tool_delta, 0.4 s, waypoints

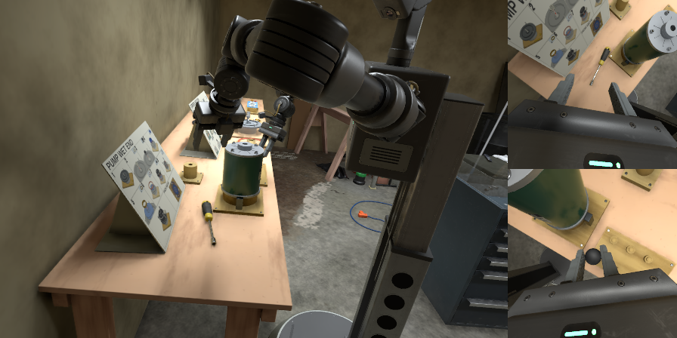R 81 436 1213, -35 88 -31, -66 0 75, 28. L -85 258 753, -24 87 44, 88 0 48, 65. Base. Camera 575, 4 39 92, 99 -10 0

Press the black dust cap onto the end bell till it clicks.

R628464442517500467491 L500500499 B500500500
